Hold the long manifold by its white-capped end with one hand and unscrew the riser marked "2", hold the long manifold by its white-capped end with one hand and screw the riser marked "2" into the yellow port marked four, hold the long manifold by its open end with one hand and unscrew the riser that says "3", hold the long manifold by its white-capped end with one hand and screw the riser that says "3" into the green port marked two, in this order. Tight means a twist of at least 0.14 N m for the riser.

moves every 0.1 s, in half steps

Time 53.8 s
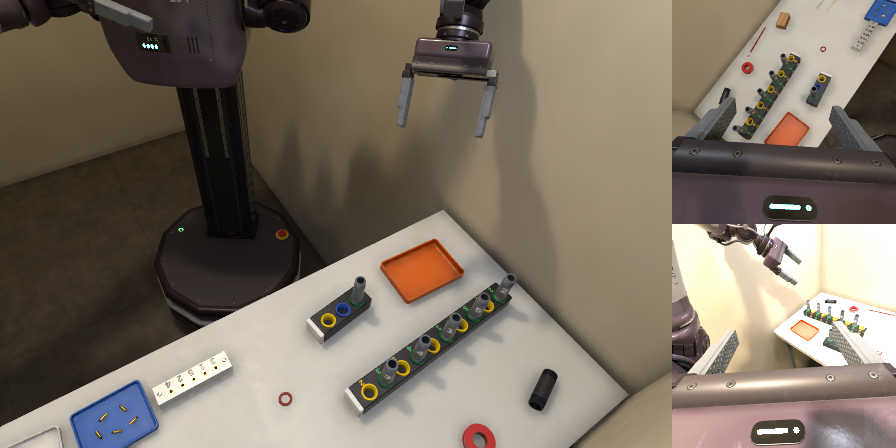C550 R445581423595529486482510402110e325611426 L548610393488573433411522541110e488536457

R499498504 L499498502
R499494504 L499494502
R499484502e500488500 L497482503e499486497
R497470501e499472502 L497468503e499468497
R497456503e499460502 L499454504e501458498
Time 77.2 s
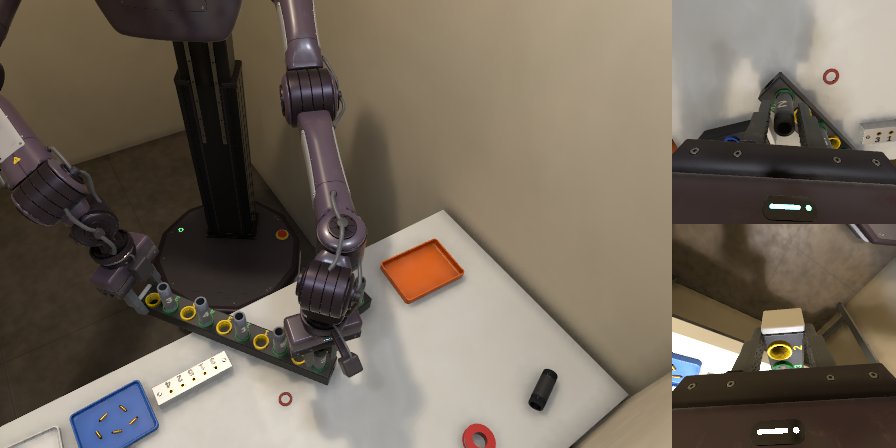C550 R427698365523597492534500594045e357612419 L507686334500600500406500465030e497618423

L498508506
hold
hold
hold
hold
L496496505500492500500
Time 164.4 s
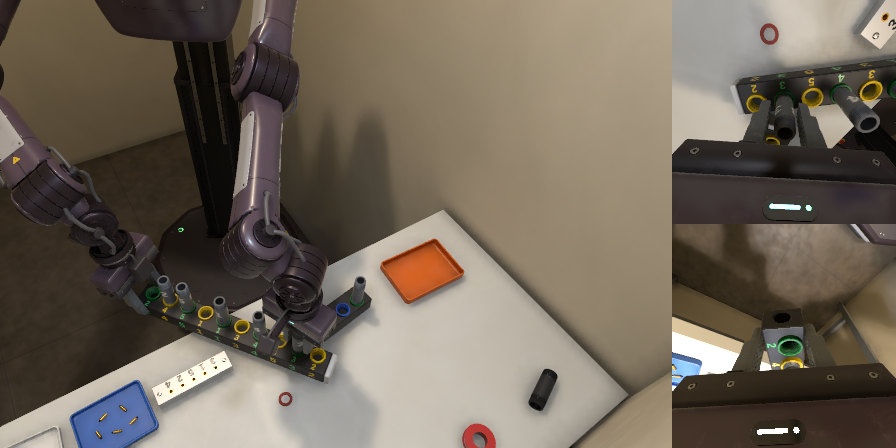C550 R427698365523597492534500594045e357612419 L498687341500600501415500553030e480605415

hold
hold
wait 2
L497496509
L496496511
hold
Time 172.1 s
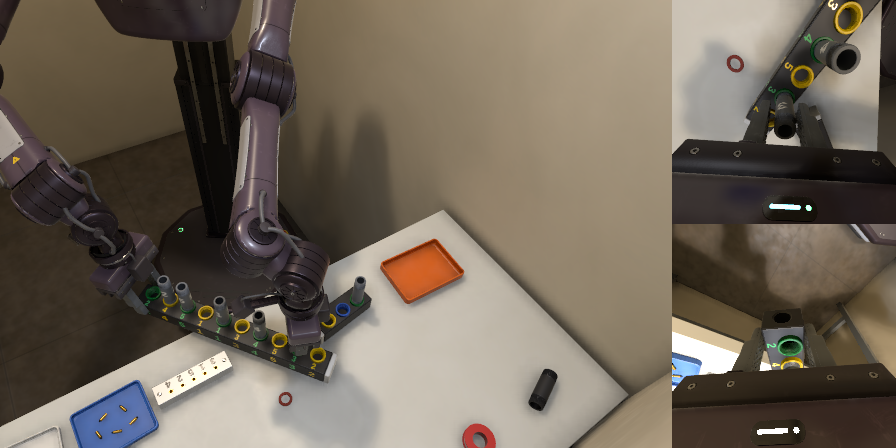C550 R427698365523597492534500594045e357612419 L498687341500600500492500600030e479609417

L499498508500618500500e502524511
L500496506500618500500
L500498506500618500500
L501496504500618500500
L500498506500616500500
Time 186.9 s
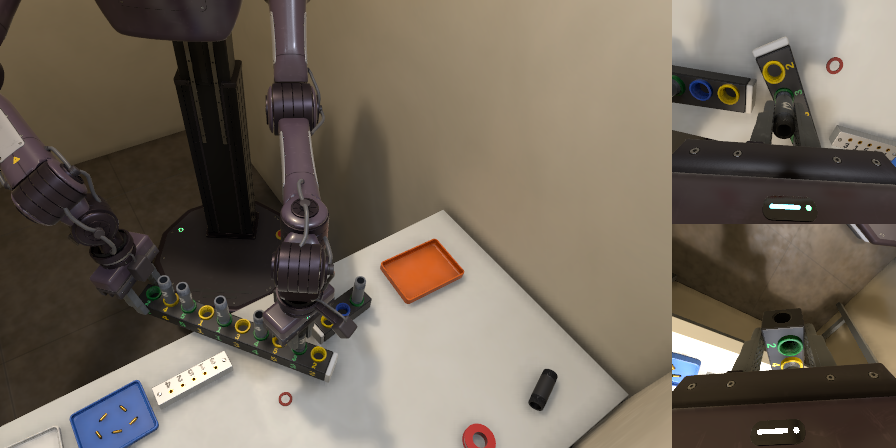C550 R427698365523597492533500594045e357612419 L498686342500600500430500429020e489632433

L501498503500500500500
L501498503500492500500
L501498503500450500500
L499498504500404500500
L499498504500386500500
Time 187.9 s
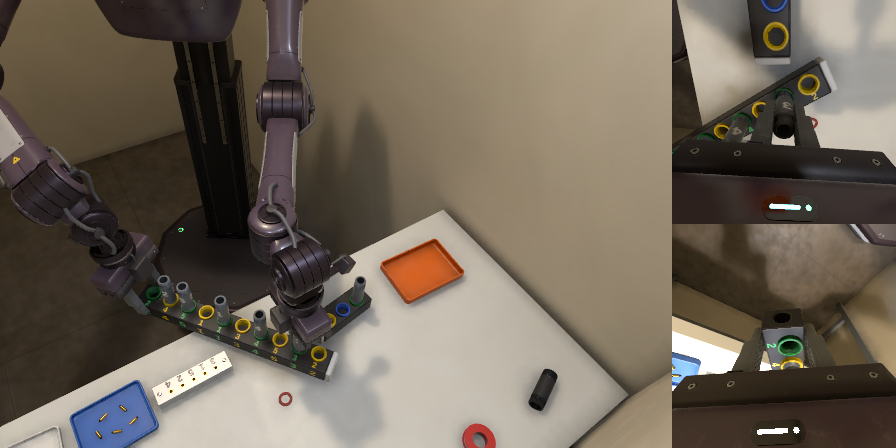C550 R427698365523597492533500594045e357612419 L498685342500600500565500424020e485629429

L499498504500382500500e481462470
L499498504500384500500
L501498504500384500500
L499498504500384500500
L499498504500382500500
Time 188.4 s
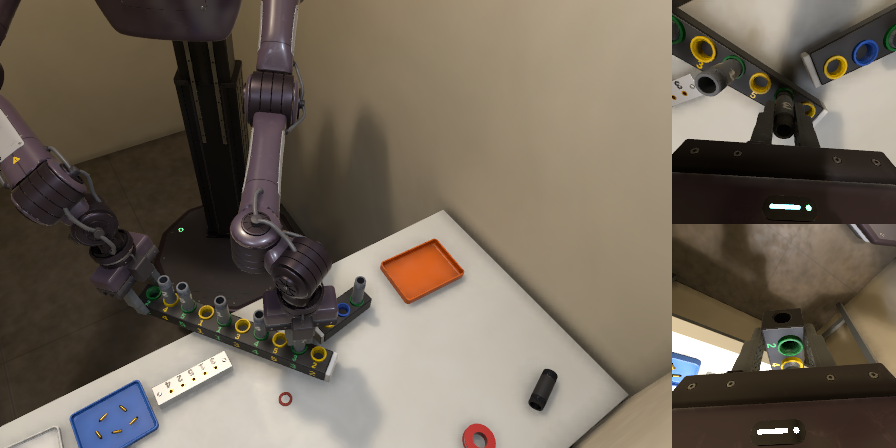C550 R427698365523597492533500594045e357612419 L498685341500600500597500526020e481620423

L499498504500382500500
L499498504500384500500
L499498504500384500500
L498498506500384500500
L500498506500382500500
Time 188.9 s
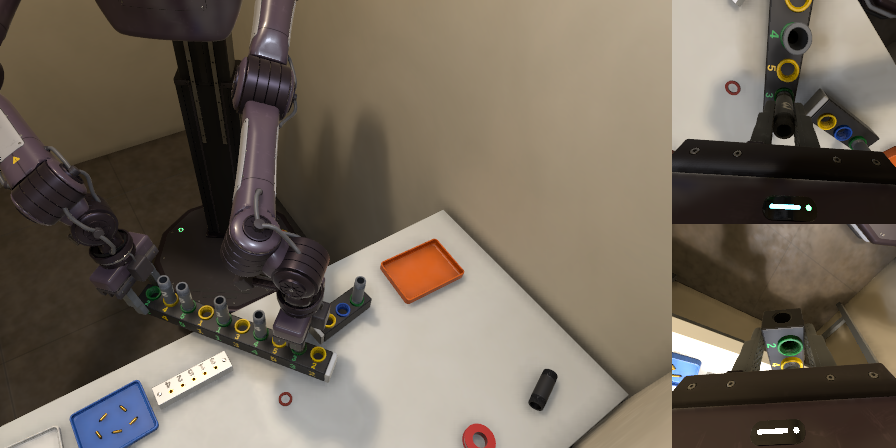C550 R427698365523597492534500594045e357612419 L498685341500600500519500598020e478611418

L498498506500382500500
L499498504500384500500
L499498504500384500500
L499498504500390500510
L500498506500432500500
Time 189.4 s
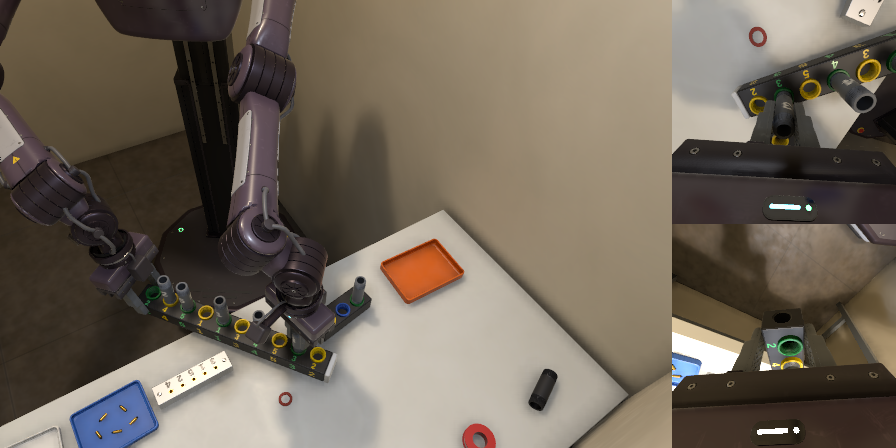C550 R427698365523597492534500594045e357612419 L498685341500600500422500562020e479605415

L500498506500476500500
hold
hold
hold
L500496506500550500500
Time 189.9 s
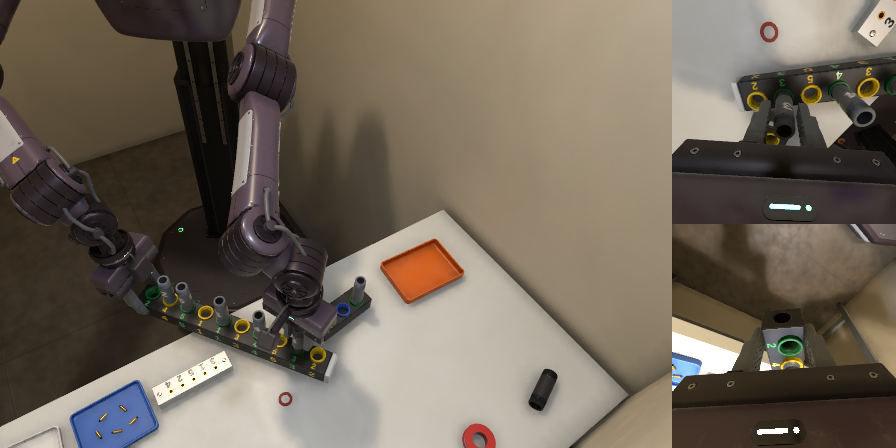C550 R427698365523597492534500594045e357612419 L498685341500600500418500557030e479605415

L500498506500600500500
L500498506500618500500
L498496506500618500500
L499496504500618500500
L500498506499618502500e503522510
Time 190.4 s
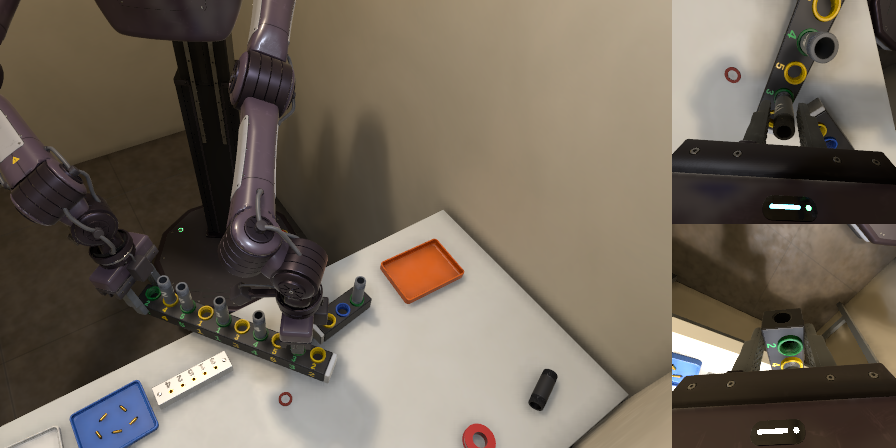C550 R427698365523597492534500594045e357612419 L498685341500600500515500599030e478609417

L502496507499618502500
L500498506500618500500
L501498504498618499500
L501498504498618499500
L500498506500618500500
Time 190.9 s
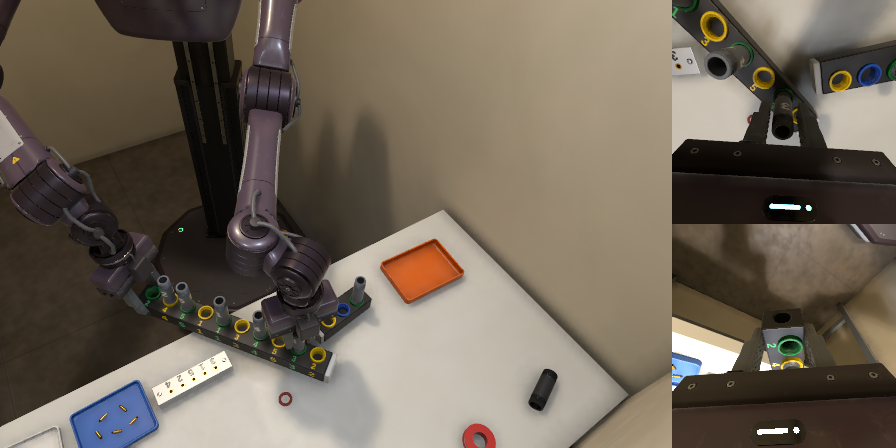C550 R427698365523597492534500594045e357612419 L498685341500600500596500529030e480618421

L501496504500616500500
L501496504500616500500
L499498504500618500500
L501498504498618499500
L501498504498616499500
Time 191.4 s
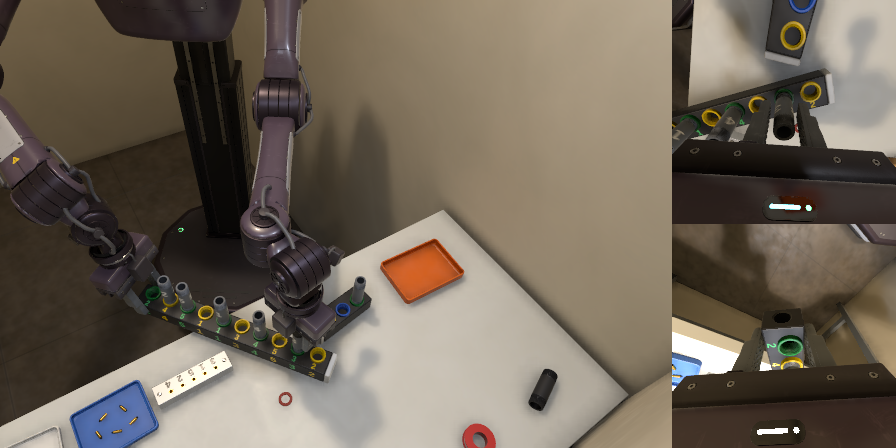C550 R427698365523597492534500594045e357612419 L498685342500600500568500427030e484627428

L501498504500616500500
L499498504499616502500
L499498502499616502500
L499496502500610500470
L499498504498568499500
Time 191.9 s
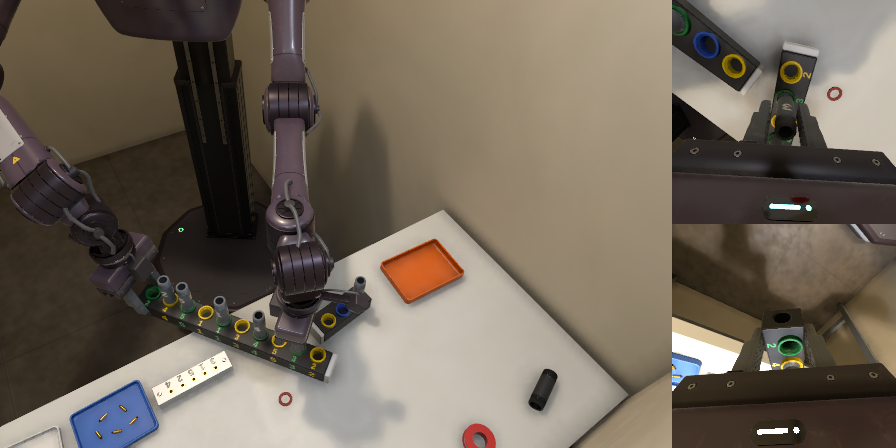C550 R427698365523597492534500594045e357612419 L498685342500600501476501403030e488631432

L499498504497522501500
hold
hold
hold
L499498504500492500500
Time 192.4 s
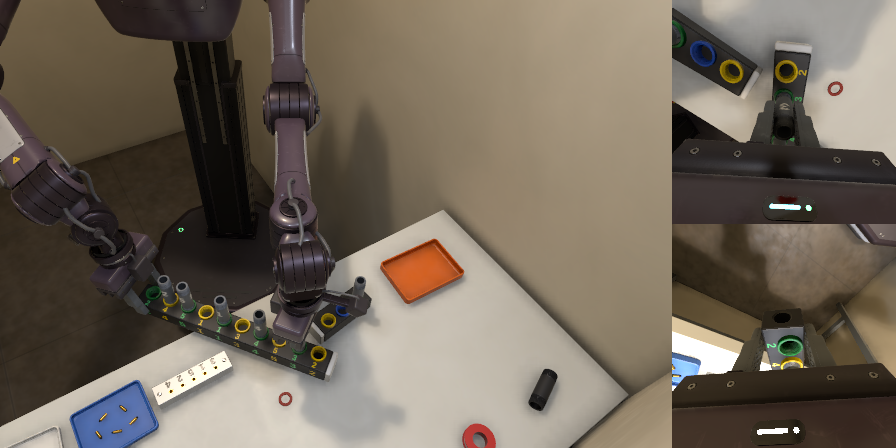C550 R427698365523597492533500594045e357612419 L498685342500600499468499405020e488632433

L497498503500450500500
L497498503500406500500
L497498501500386500500e487476477
L499498502502382501500
L499498504502380501500
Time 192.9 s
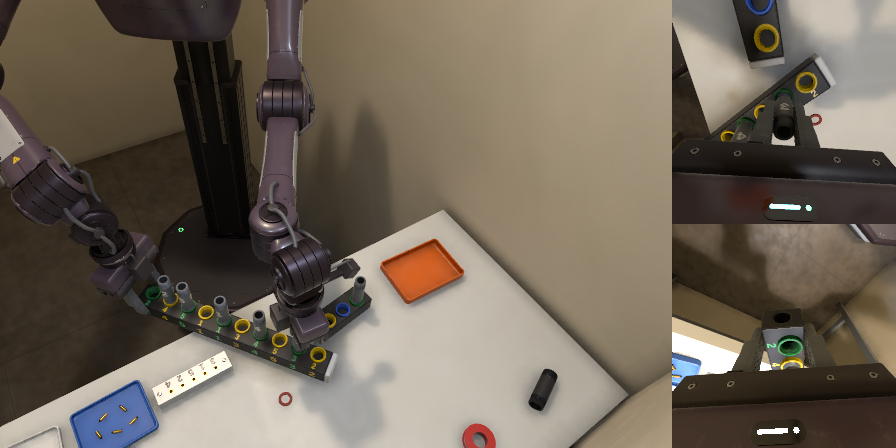C550 R427698365523597492534500594045e357612419 L498685341500600500555500417020e486629430

L499498504500380500500
L499498504500382500500e479462468
L499498504500382500500
L501498504500382500500
L501498504499382502500
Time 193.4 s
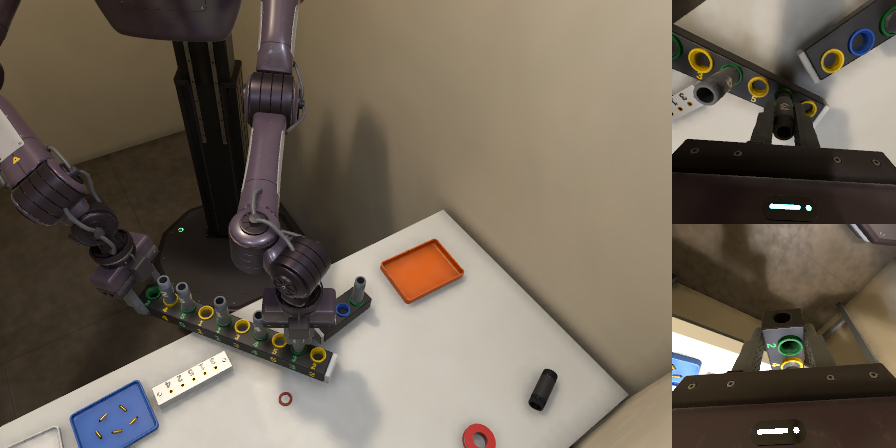C550 R427698365523597492534500594045e357612419 L498685341500600500599500514020e481621423

L501498504500382500500
L501498504500382500500
L501498504500382500500
L501498504500382500500
L501498504500384500500
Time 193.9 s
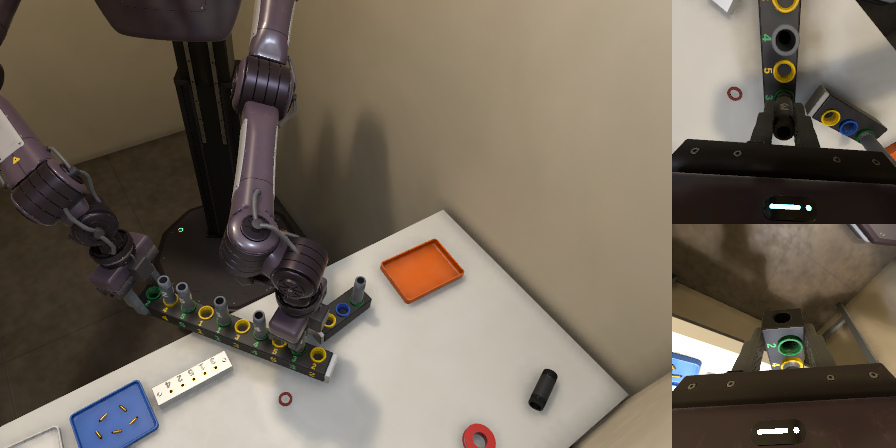C550 R427698365523597492534500594045e357612419 L498685341500600500530500595020e478612418

L503498505500382500500
L503498505500382500500
L502498507500382500500
L500498506500382500500
L500496506500390500500
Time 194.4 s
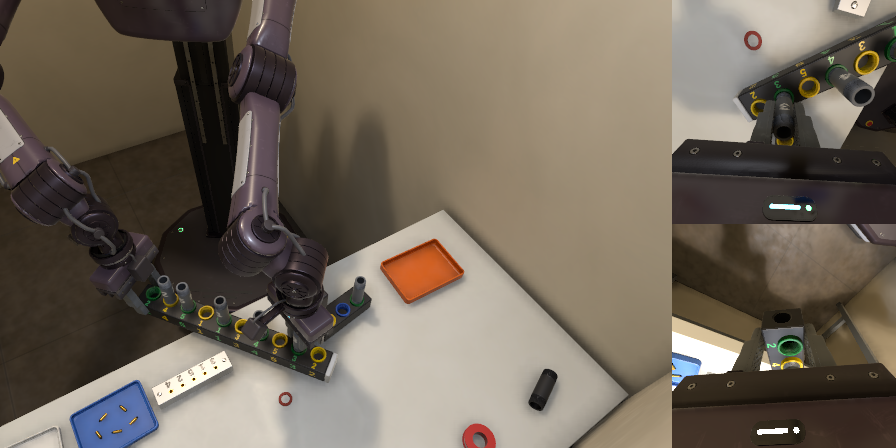C550 R427698365523597492534500594045e357612419 L498685341500600500428500569020e479606415

L500488506500432500500
L500482506
L498484506
L498492506
L498496506498500499500
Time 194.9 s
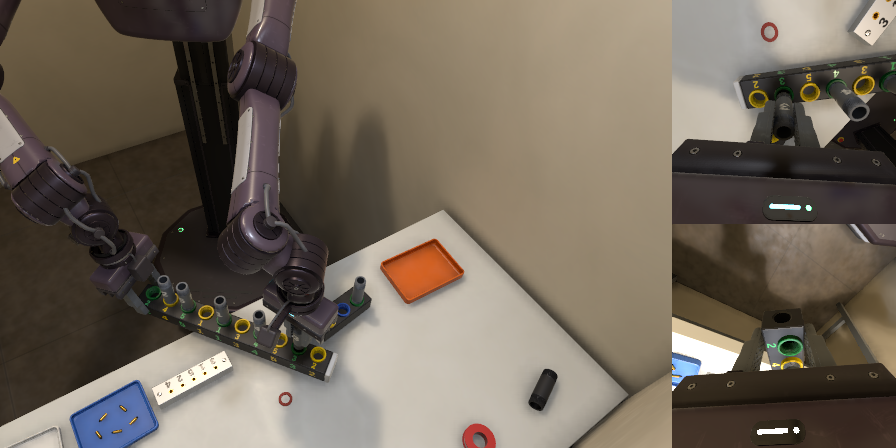C550 R427698365523597492534500594045e357612419 L498683341500600500416500554020e479604415

hold
hold
hold
hold
L526478511
L556464515
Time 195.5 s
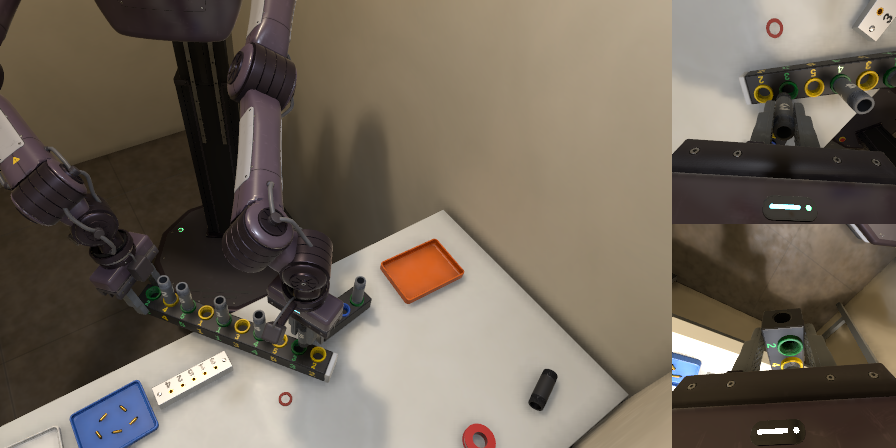C550 R427698365523597492534500594045e357612419 L502680342500600499416500554020e479605415

L588474521
L611494527
L619508530
L615516528
L601524526
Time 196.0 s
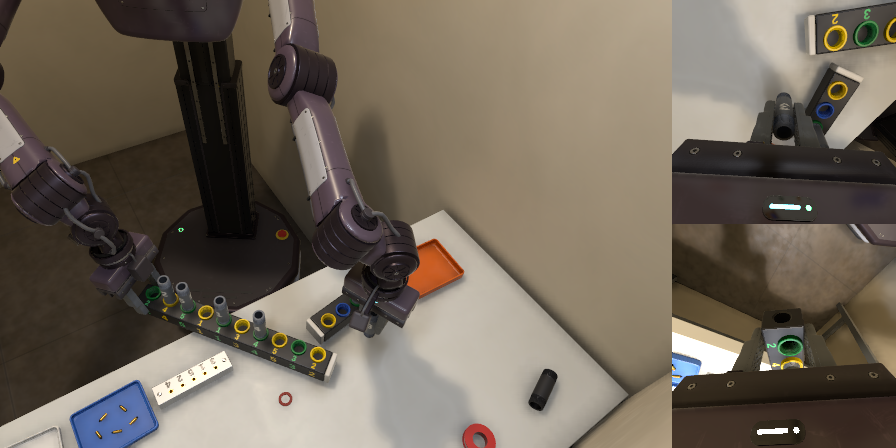C550 R427698365523597492534500594045e357612419 L532682348500600500416500554020e494604415

L581530521e554506514
L550538515e532522517
L521546511e514528515
L504542506e506524513
L498532506501500498510e505520510
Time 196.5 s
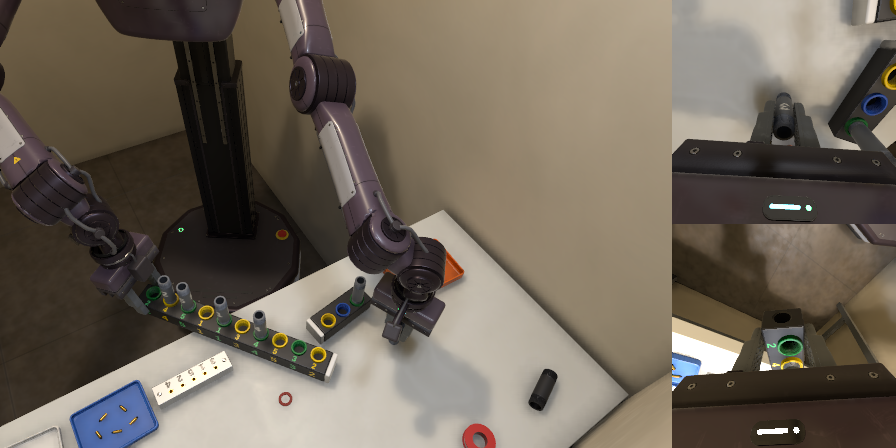C550 R427698365523597492534500594045e357612419 L542693349500600500416500554020e502609419

L496514505e503510505
L496502505498500499500e502502501
hold
hold
hold
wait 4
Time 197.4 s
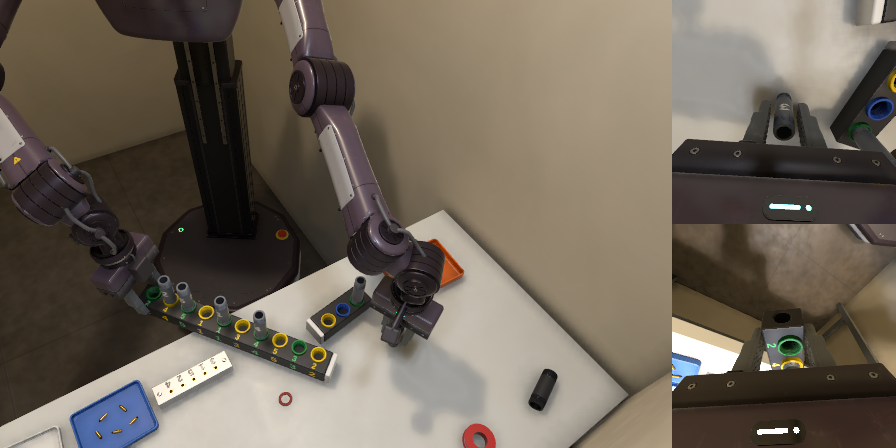C550 R427698365523597492534500594045e357612419 L542695349500600500415500553030e502611420

L494496506
hold
hold
hold
L496466507500494500500
L496438507500486500500
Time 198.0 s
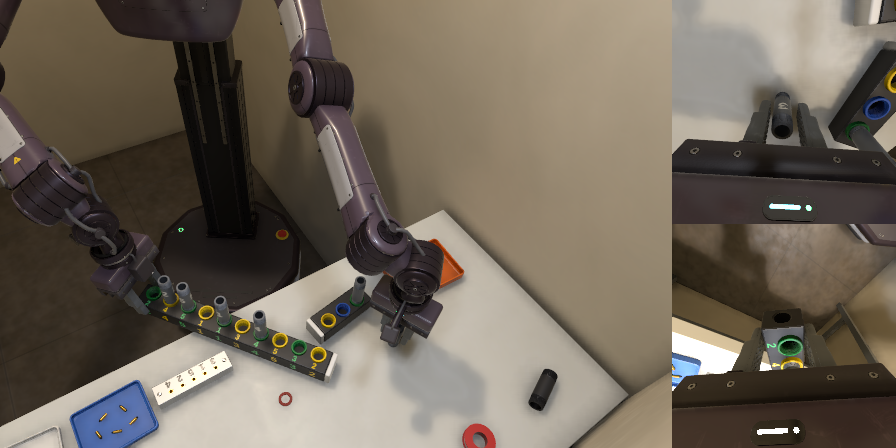C550 R427698365523597492534500594045e357612419 L542692350500600500415500552030e501611420

L492426506500484500500
L483430507500486500510
L462444506500488500500
L440460509500490500500
L435474510502492501500
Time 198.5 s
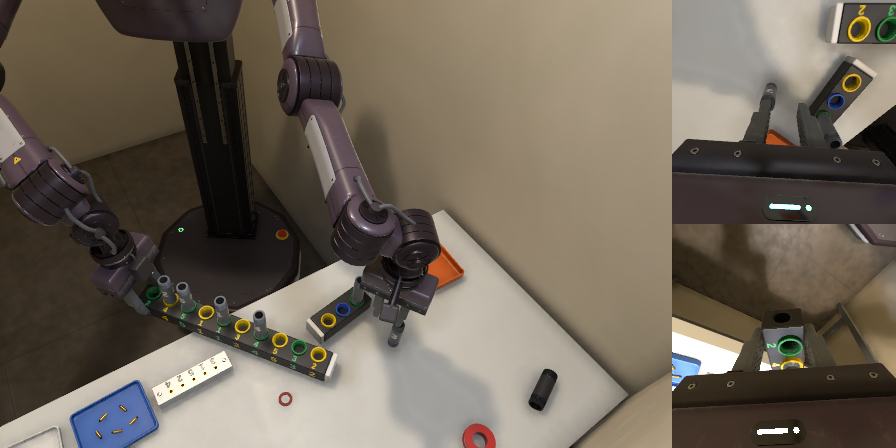C550 R427698365523597492534500594045e357612419 L534677350500600499409500541036e496610418

L444480509503492499500e485522508
L449482508501492498500e504548527
L444488510502494501500e514552532
L433486511501490503500e519544532
L422484512499490502500e516536529
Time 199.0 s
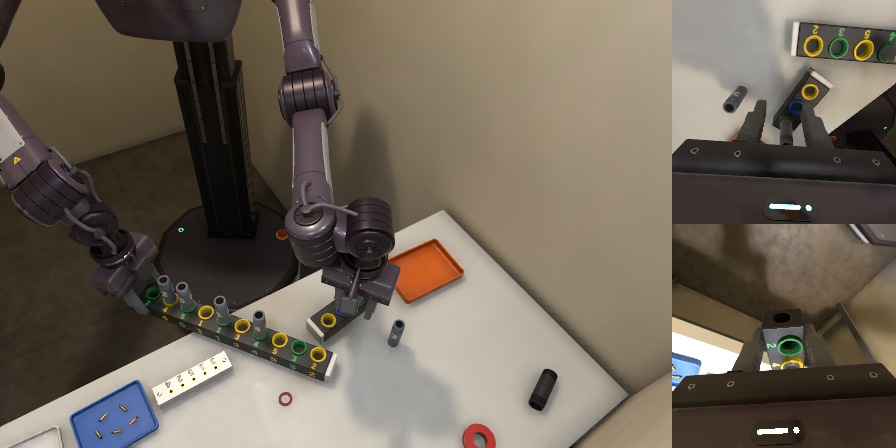C550 R427698365523597492534500594045e357612419 L519673350501600500406501534040e498620425

L411484514499490502500e507536528
L403482513500490500500e492540531
L392484512502488501500e474540527
L380484510499486502500e458532517
L379488509499484502500e453520509
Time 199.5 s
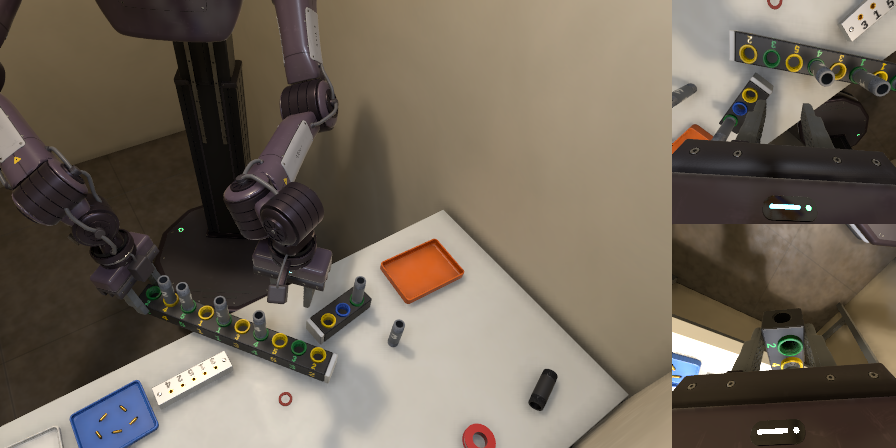C550 R427698365523597492534500594045e357612419 L491670353500600500403500524040e496631433

L385492510500484500500e449508500
L400498508500488500500e451504496
L415502507499490502500
L434506507499492502500
L456512506500494500500
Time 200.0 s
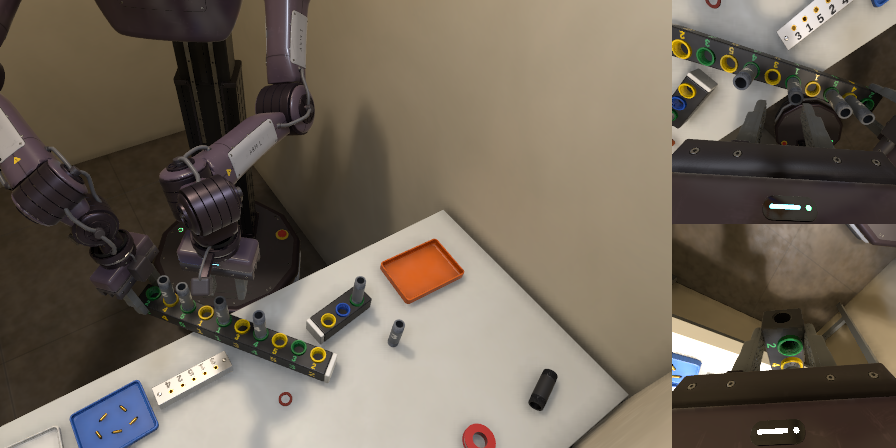C550 R427698365523597492534500594045e358612419 L467670354500600500401500513040e486633433

L477510505500496500500
L492504504
hold
hold
hold
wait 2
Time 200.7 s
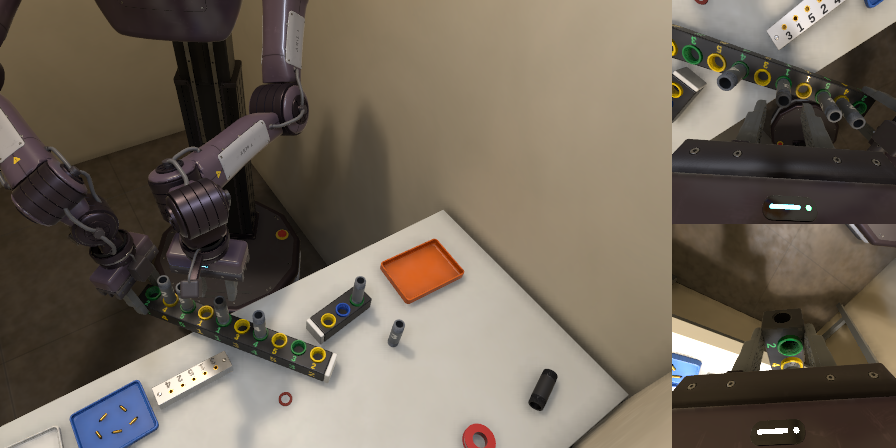C550 R427698365523597492534500594045e358612419 L463672354500600500401500511040e483633433

L502498501
hold
L502498501
hold
hold
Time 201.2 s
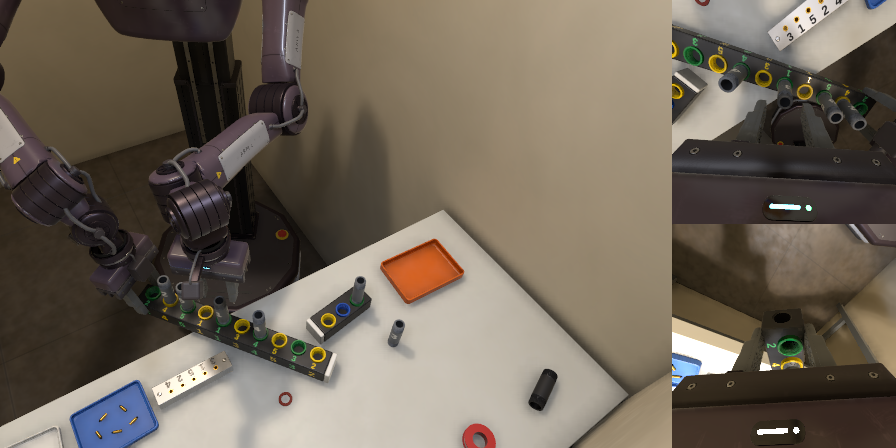C550 R427698365523597492534500594045e358612419 L463672354500600500401500511040e483633433

L499514504
L497530503
L497534503
L499530502
L501526503
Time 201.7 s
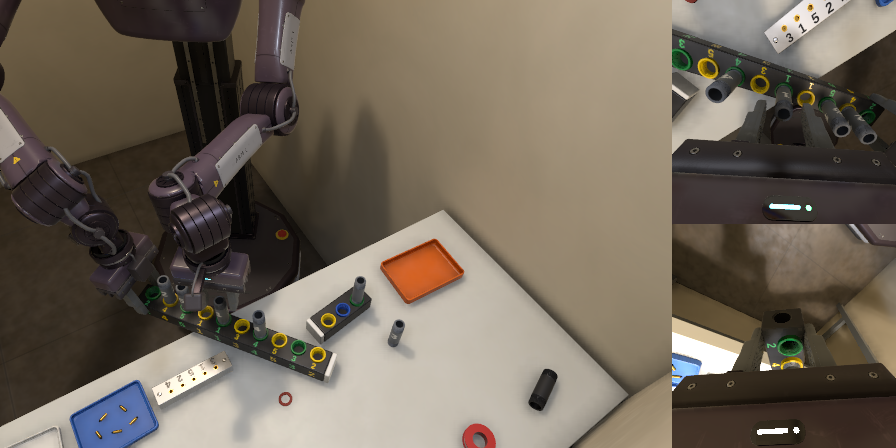C550 R427698365523597492534500594045e358612419 L463680354500600500401500511040e479634435

L501524504500500500491
L499522504
L501522504
L501520504
L501516504
